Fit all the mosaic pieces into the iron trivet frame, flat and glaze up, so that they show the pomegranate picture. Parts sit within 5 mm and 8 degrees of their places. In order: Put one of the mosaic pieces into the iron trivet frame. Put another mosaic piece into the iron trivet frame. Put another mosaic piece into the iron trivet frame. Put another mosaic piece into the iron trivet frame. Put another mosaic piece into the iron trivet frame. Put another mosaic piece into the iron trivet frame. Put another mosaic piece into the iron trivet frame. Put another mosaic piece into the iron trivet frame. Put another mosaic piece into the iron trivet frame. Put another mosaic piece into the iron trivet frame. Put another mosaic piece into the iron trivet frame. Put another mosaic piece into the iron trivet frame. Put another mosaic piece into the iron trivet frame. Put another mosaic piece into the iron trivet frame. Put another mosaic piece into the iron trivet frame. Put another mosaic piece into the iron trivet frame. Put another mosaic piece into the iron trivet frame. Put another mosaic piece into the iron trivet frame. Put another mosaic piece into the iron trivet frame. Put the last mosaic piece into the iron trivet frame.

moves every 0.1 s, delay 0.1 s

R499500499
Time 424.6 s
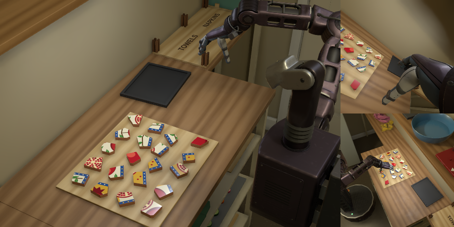C537 R533702592500600500417500555081t513490603i518589604m503590605r489590602l476588586e618665565

Rm500499500
Ri498500500m500484499r500491501l500498501
Ri496500500m500463488r500464495l502480506
Ri496500500m501453468r502447473l505455497
Ri497500500m502465463r502457456l506449473
Rm501485473l503468461
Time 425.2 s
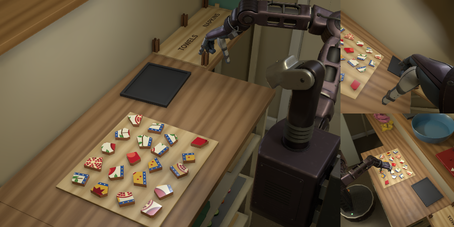C537 R533702592500600500417500555064t513490603i514589604m504544584r490542587l479553589e618665565

Rm501496489l502490471
Rm500499495l500500486
Rm500500496r500501496l501501495
Rm500500497 B499499502
B498497507
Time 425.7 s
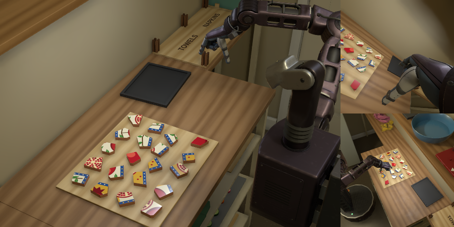C537 R533702592500600500417500555061t513489603i513589604m505537563r491533557l482533551e618665565

R500499499r500500499 B496494515
B494490524
B492487532
B491484540
B489481547
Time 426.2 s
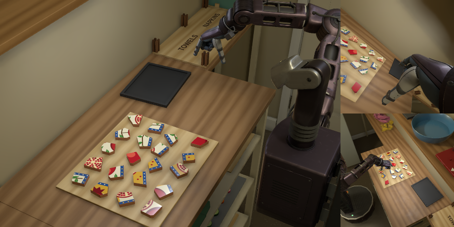C537 R528702590500600500413500549061t513489603i513589604m505536562r491534556l482533550e615665569

B488478553
B486475559
B485472565
R500500499 B484470570
B483469575
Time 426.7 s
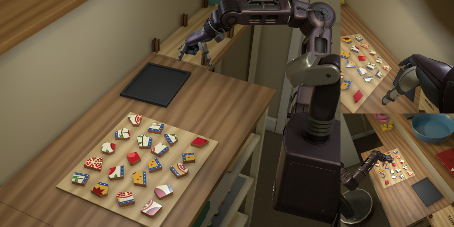C537 R515702583500600500405500530061t513489603i513589604m505536562r491534556l482533550e606665580

B482467579
B481465583
B481464585
B481463587
B481463588
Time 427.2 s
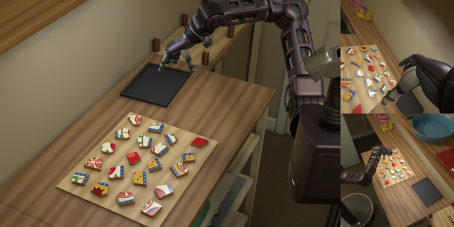C537 R499702568500600500400500498061t513489603i513589604m505536562r491534556l482533550e584665595

B480463588
B480463588
B480463588
B481464585
B482465583
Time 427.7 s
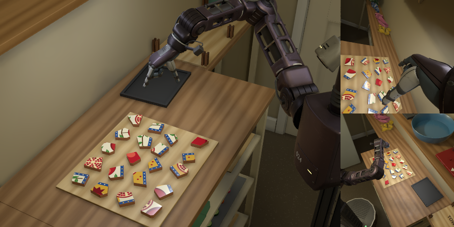C537 R490702551500600500405500470061t513489603i513589604m505536562r491534556l482533550e566665600

B482466579
B483468576
B484470571
B485473565
B486475560
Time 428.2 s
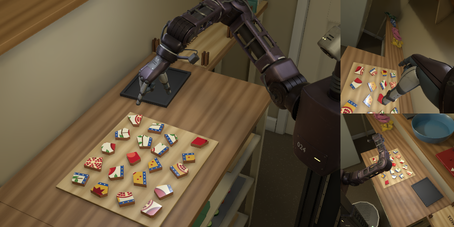C537 R485702533500600500416500445061t513489603i513589604m505536562r491534556l482533550e545665601

B487478553
B489481546
B491484539
B493487532
B494490524
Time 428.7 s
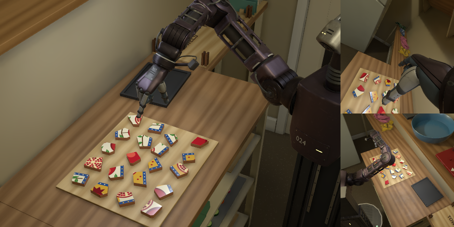C537 R485702521500600500427500432061t513489603i513589604m505536562r491534556l482533550e531665598

B496494516
B498497508
hold
hold
hold
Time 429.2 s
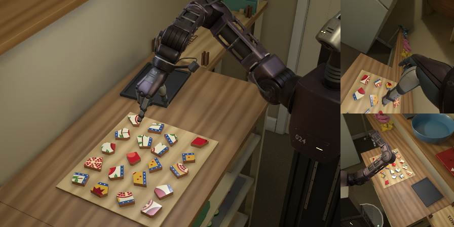C537 R486702518500600500430500429061t513489603i513589604m505536562r491534556l482533550e528665597

hold
R500501501500501500500
R497506504501503500500
R492514511502507501500
R486523519503511502500
R482532527503514502500e502509512
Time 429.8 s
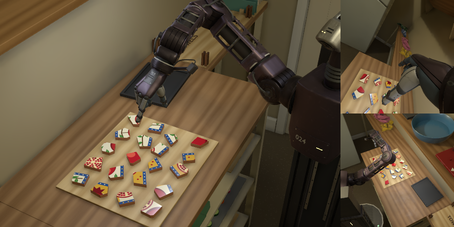C537 R484704520500600501427501432061t513489603i513589604m505536562r491534556l482533550e528665598

R481541534504517502500e502511513
R482548538504518502500e503514515
R486553539503518503500e502517516
R492557539503517502500e502519516
R499558536502515502500e502520516
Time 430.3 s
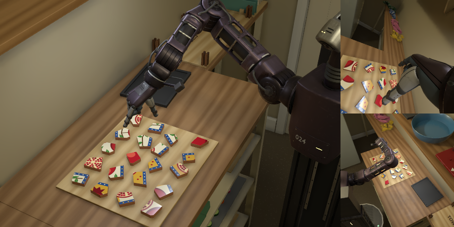C537 R475724536498600506411501453061t513489603i513589604m505536562r491534556l482533550e528672604

R505558530501512501500
R511556524499510501500
R516551518498507500500e501520511
R520546512496505499500e501520510
R521538506496503499500e501516509
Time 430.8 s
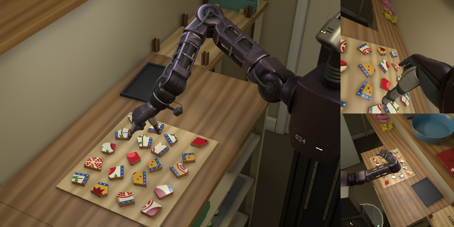C537 R478753551498600506404499472061t513489603i513589604m505536562r491534556l482533550e529683612

R520530503496502499500e500514505
R516522501497501499500e500510504
R511514500e500507503
R506507499499500499500
hold
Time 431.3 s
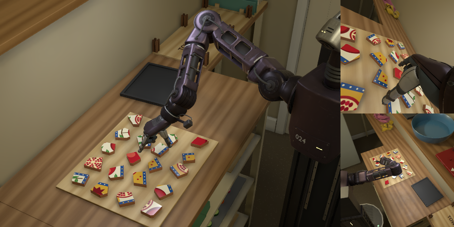C537 R486765552499600500403499475061t513489603i513589604m505536562r491534556l482533550e529687614

hold
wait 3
R501499498
hold
hold
hold
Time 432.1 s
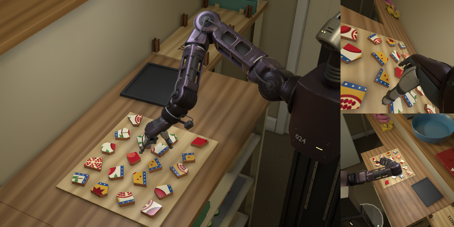C537 R486766552500600500403500475061t513489603i513589604m505536562r491534556l482533550e529688614

R499509497500499500500t500508501i500493501
R498519493t500512501i500489501
R497523491501498500500t500515501i500485501
R497519491501498500500t500512500i500488500
R498511494t500511500i500488500m500500499r500500499l500500499
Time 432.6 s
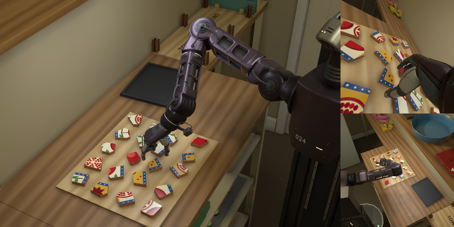C537 R485772550500600500404500473040t513503605i513575605m505536562r491534556l482533550e526693613

Rt500504500i500497500m501500500l500499500
Rm500500501
Rm500500501
hold
R501502499
R501507499
R500511499
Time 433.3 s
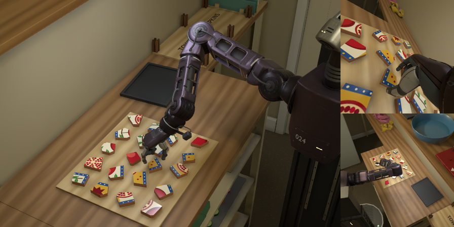C537 R485775549500600500404500472032t513509605i513570605m505536563r491534555l482532550e525697612

R500511499499500500500
R501509499
R501505499
Rt500505500i500495500
R500501500
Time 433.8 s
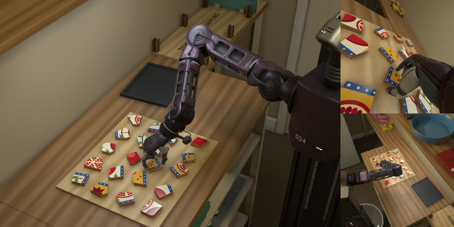C537 R485779549500600500404500472032t513509605i513570605m505536563r491534555l482532550e524699611

Rt500505500i500495500
Rt500504500i500495500
R501499499t500504500i500495500
Rt500501500i500499500
Rt500505499i500495499m500500499l500501499
Rt501510498i501491498m500500497r500500498l501500498
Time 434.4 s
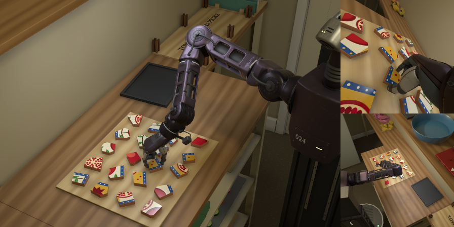C537 R485779549500600500404500472024t513514605i513564606m505536563r491534555l482532550e524699611

Rt501512498i501488498l501500498
Ri501489498m500500497r500500497l501500498
R500497499t500513498i501488498m500500497l501500498
R500494499r500500498l500500498
R501488499m500500497r500500498l500500498
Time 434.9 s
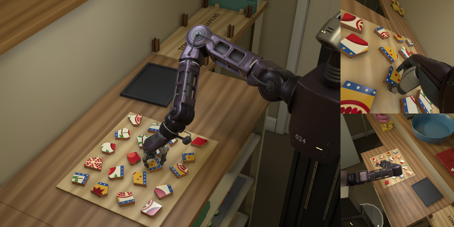C537 R485779549500600500404500472022t513515604i512563605m505537558r492533552l483533547e524699611

R501483499
R501483505500501500500t501512498m500500497r500500498l500500498
R502488514500504500500
R502493529501508500500i502487498m500500498r500501498l500501498
R503496543500511500500
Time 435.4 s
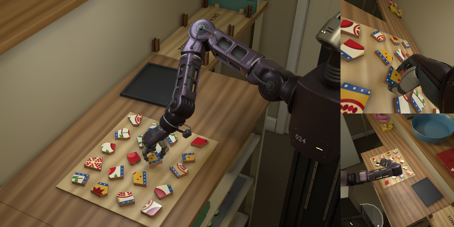C537 R485772553500600500403500475022t512516605i512563605m505537555r492533550l482533544e528691613

R504497554500513500500
R504498561500515500500m500501499r500501499l500501499
R504499565501516500500
R504500567501517500500
R504500567500517500500
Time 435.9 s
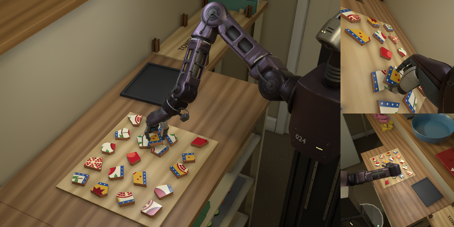C537 R486772577500600500400500496022t512515605i513562606m505537553r492535548l482534543e537680617

R504500567500517500500r500501499l500501500
R504499566501516500500
R505499566501516500500
R504500566501517500500
R504501566501517500500
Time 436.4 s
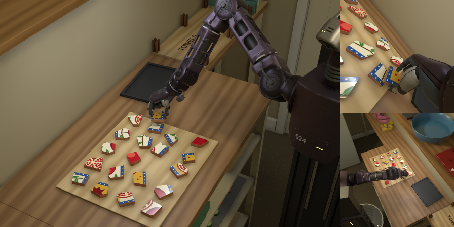C537 R488772613500600499403500525022t512515605i513562606m505538553r492536547l481535543e550674622

R504501564501516499500
R504502560501515500500
R503503550500513500500
R502504538500510500500
R501502524501506500500
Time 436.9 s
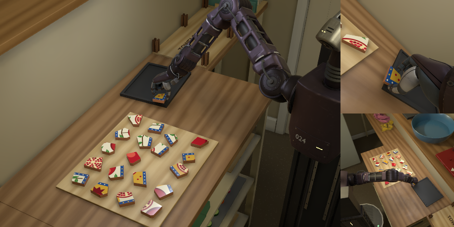C537 R489773639500600499412500547022t512515605i513562606m505538553r492536547l481535543e551676623

R501501510501503500500
hold
hold
hold
R500499499
hold
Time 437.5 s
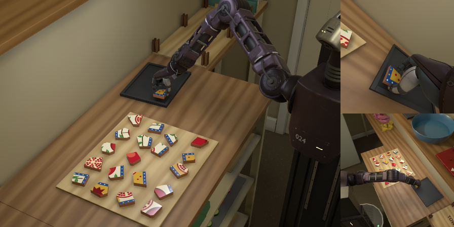C537 R490774646500600500414500552022t512515605i513562606m505538553r492536547l481535543e550677623

R501500498501501500500t502512498
R502501497501502500500
R502503497
R501504498500501500500
R501506498
R500506499
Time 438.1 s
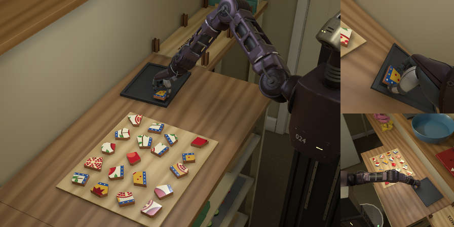C537 R490775645500600500415500553022t514515605i513562606m505538553r492536547l481535543e550678623

R500506499
R500505499
R501504497
R501502497
R501501496
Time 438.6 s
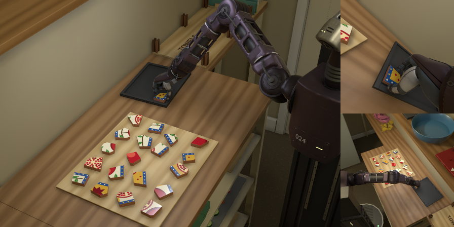C537 R490778645500600500416500553022t514515605i513562606m505538553r492536547l481535543e550681624

R501501497
hold
R501500498
hold
hold
hold
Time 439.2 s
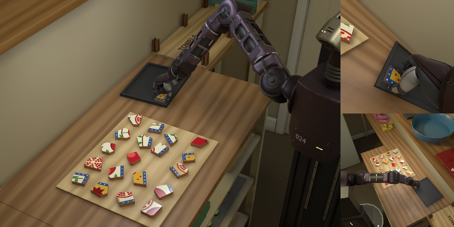C537 R491778645500600500415500553022t514515605i513563606m505538553r492536547l481535543e550681625

Rt500506499i500494499
Rt500499500i500499500
Rt500498500i500502500
Rt500496500i500504500
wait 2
Rt500497500
hold
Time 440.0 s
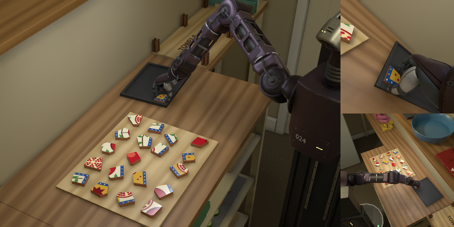C537 R491778645500600500415500553028t513512604i513567606m505538553r492536547l481535543e550681625

R500498499t500497500
R500496499
R500491499t500499500m500500501r500499501l500499501
R500487499t500501500m500499505r500498503l501498504
R500485493500499500500t499492500i500510500m500500505r500499505l500499503
R500485483499497501500m500500505r500499504l501499504
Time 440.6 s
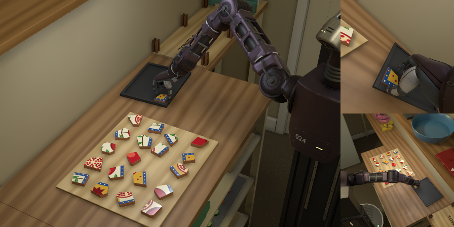C537 R491775645500600500415500553030t513510604i513568606m505537556r492534549l482534545e551678624

R501487469498494501500m500500505l500499503
R501489456497490502500r500500502l500499503
R501493443497487502500r500500502l500499502
R501496436496486502500m500500501l500500501e503499500
R501499432496485501500r500500502l501500501
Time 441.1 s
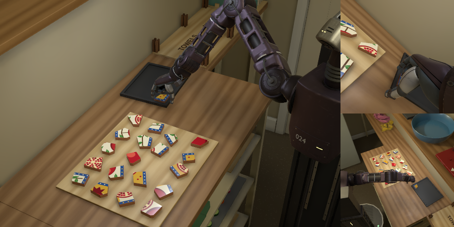C537 R491770626498600496409499541043t512502604i513577606m505537562r492534554l482532549e555674623

R501500431495485501500
R500500431495485501500
R500500431495485501500
R500500431495485501500
R501500431495485501500
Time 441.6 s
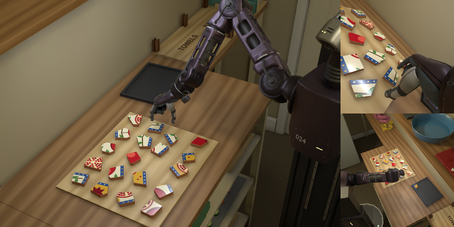C537 R491770590498599488401500515043t512502604i513577606m505537562r492534555l483533550e550677623

R501500431494485501500
R501500432494485500500
R500500432495485500500
R500500432495485500500
R500501432495485500500
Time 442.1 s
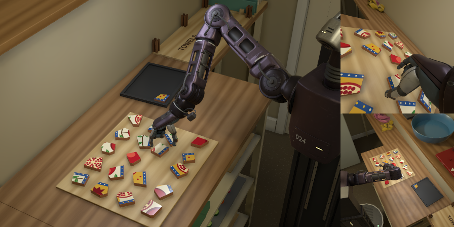C537 R492770560501598480400500492043t512502604i513577606m505537562r492534555l483533550e539685620

R501502431495485499500
R501504433495485499500
R500507437495486499500
R500508446496488499500
R500509458497491499500
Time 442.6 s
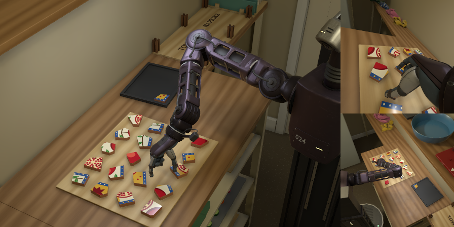C537 R492772529509596474405500469043t512502604i513577606m505537562r492534555l483533550e524703611

R501506474498495500500
R501503488
hold
R501500500500500500500
hold
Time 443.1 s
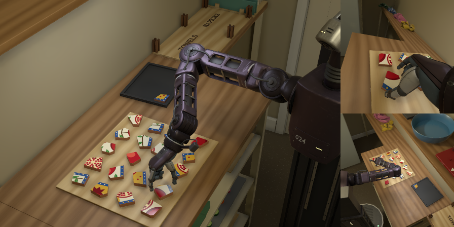C537 R492774520511596472407500463043t512502604i513577606m505537562r492534555l483533550e518713605

hold
R501505500500499500500
R502509500
R502511500500499500500
R501510500
R501507500
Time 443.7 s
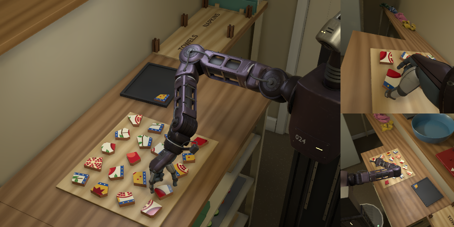C537 R492777520511596473408500462043t512502604i513577606m505537562r492534555l483533550e518714605

R501504499t500505500i500496500
hold
Ri500496500
Rt500504500i500496500
Rt500504500i500496500
Ri500496500
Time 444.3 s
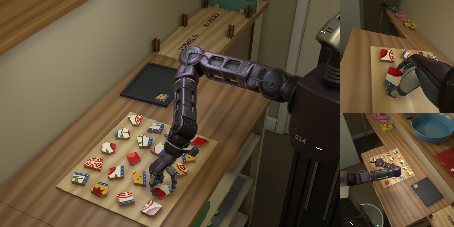C537 R493779520511596473408500462035t512507604i513572606m505537562r492534555l483533550e518715605

Rt500501500i500499500
Rt500505500i500494500m500500499r500500499l500500499
Rt501510499i501489499m500500497r500500497l500500498
Rt501512499i501488499
Rt501513499i501487499m500500497l501500498
R501496500t501514499m500500497r500500498l501500498
R501492500r500500498
R501485499m500500497r500500498l500500498
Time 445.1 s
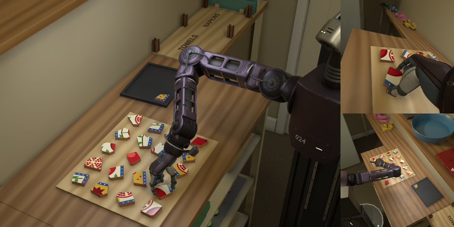C537 R493779520511596473408500462032t512509604i513569606m505537558r492534552l483533547e518715605

R500482501500501500500
R499484510500505500500t501513499m500500498r500500498l500500498
R499490523500511500500m500500498r499500498
R499495539500519500500
R498497552500526500500
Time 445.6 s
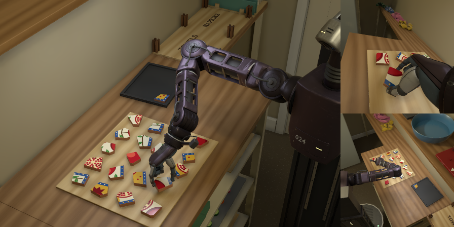C537 R492772524510595472405500468032t512509605i513570606m505537554r492534549l483533545e520709608

R497498563500532500500m500501499r500501499l500501499
R496499569501535500500
R496500571501536500500
R496500570500536500500
R495500570500536500500
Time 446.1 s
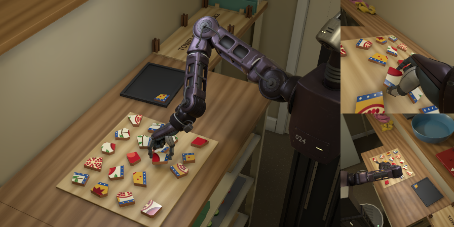C537 R490772554495596471402500518032t512509605i513570606m505538553r492534548l482534544e531692616

R495499570501537500500
R495499570501537500500
R496500570501537500500
R495500570500536500500
R495500570500536499500
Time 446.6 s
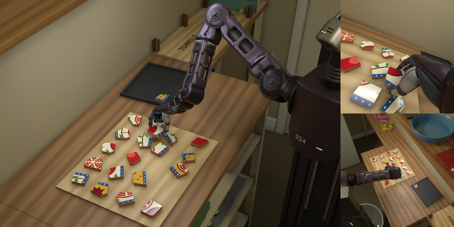C537 R487772588479595479429500570032t512509605i513570606m505538553r492534548l482534544e540683620

R495499569501536499500
R494500570501537500500
R494500569501536500500
R494501568501536500500
R495502564501534499500
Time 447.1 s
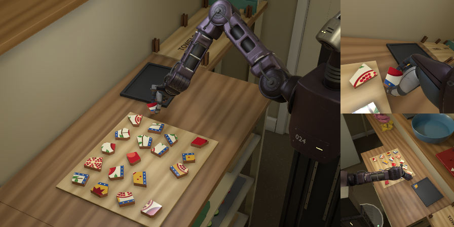C537 R483772626470595496487500599032t512509605i513570606m505538553r492534548l482534544e542682621

R495503559500531500500
R496504546500525500500
R497504532500518500500
R498502517501510500500
hold
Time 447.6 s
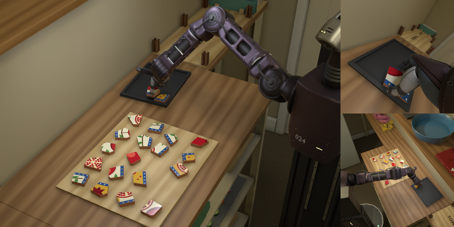C537 R481773649472596508528501596032t512509605i513570606m505538553r492534548l482534544e538687620

hold
hold
hold
hold
R501502497
R502503496500500499500
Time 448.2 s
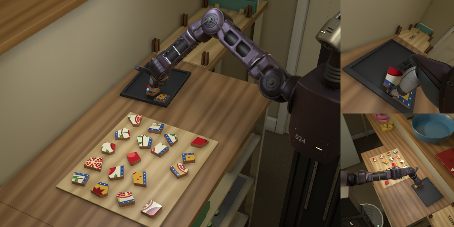C537 R481773651472595509531500595032t512509605i513570606m505538553r492534548l482534544e537688620

R502505496
R501505498
R501506499
R501506499
R501506499
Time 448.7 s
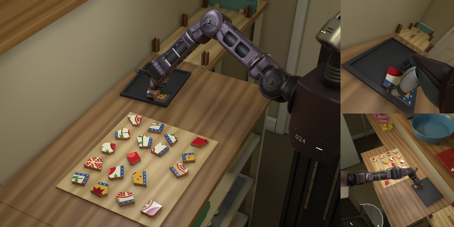C537 R481776650473596509531500595032t512509605i513570606m505538553r492534548l482534544e536689619

R500505498
hold
R501501497
R501501497
R501501497
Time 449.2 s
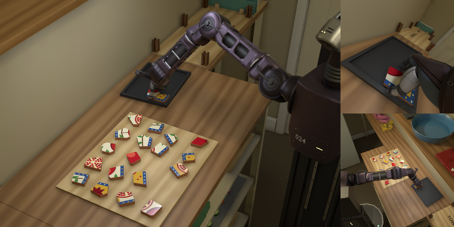C537 R481778650472596509531500595032t513509605i513570606m505538553r492534548l482534544e535690619

R500501497
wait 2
Rt499512499r500501499l500501499
hold
R500501498500499500500
R500501497500498500500
R500501497500498500500t499506500i500493500
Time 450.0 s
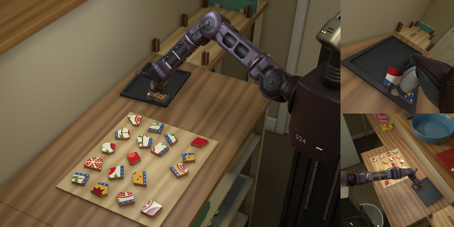C537 R482778650472596509530500595032t514509605i513570606m505538553r492535547l482535543e536690619

Rt500501500i500499500
R500501498501499500500t500498500i500502500
Rt500495500i500504500
hold
hold
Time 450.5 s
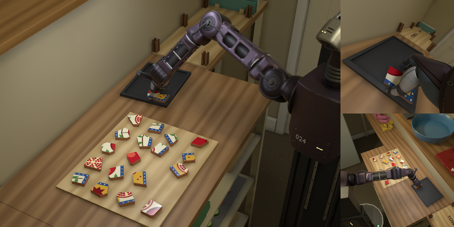C537 R482778649472595509529500596037t514507605i513575606m505538553r492535547l482535543e536690619

R500499499i500499500
R500496499t499497500
R500492499t499497500
R500487499i500501500m500499503r500500501l500499502
R499484493500497500500t499503500i500499500m500499509r500499508l501498507
R496484484500493500500t499509500i500494500m500499507r500499507l501499506
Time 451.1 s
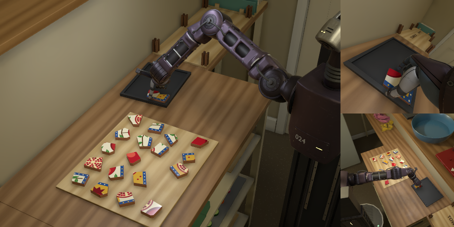C537 R481775649472596509529500596040t513504605i513574606m505537555r492535548l482534544e537688620

R493487470500486500500t499502500i500499500m500500506r500499506l500499505
R490490457500479500500t500498500i500502500r500500502
R487494445500473500500r500500501l500500501e503497501
R484496438500469500500r500500501
R483499433499467500500
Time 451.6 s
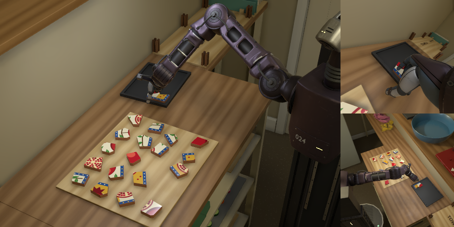C537 R476770628471596498493500600037t513505605i513574606m505537562r492534555l482533550e539684620

R483500434499467500500
R483500434500467500500
R483500433500466500500
R483500433500466500500
R483500433499467500500
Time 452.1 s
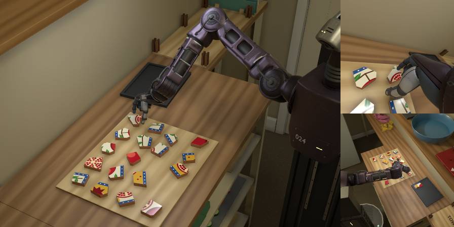C537 R469770599476596485446500584038t513505605i513574606m505537562r492534556l482533550e536687619

R483500434499467501500
R483500433499467500500
R482500434499467500500
R482502433499467500500
R483504435500468501500
